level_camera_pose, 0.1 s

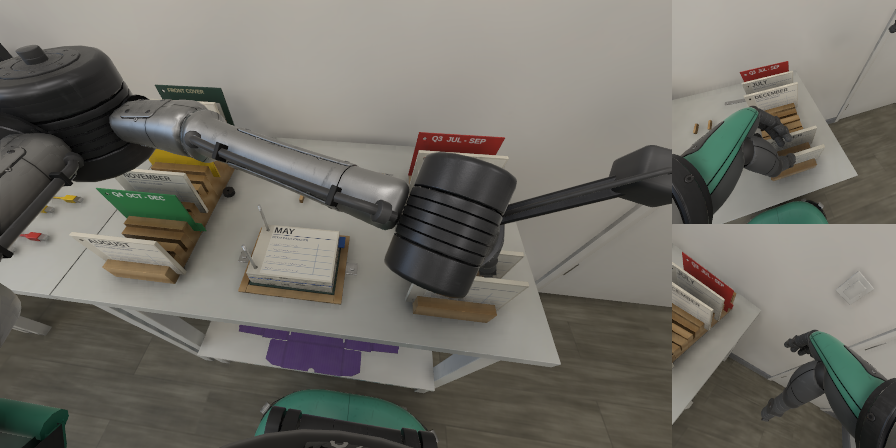R 447 207 202, -1 100 1, 13 -1 99, 96, tips 15 -12 123, 21 106 124, 4 106 125, -13 107 122, -28 104 102. L 175 298 169, 47 87 -13, -10 -10 -99, 18, tips 15 -30 125, 23 -63 125, 6 -63 125, -10 -40 66, -21 -39 59. Base. Head 8 45. Camera 465, -2 80 60, 100 2 0
R612552301499600501513499599096t500500500i500500500m500500500r500500500l500500500 L544575292547587487490490401018t500500500i500500500m500500500r500500500l500500500 B500500500 E500500

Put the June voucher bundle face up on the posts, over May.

L552579290549587502493506400018l500500499
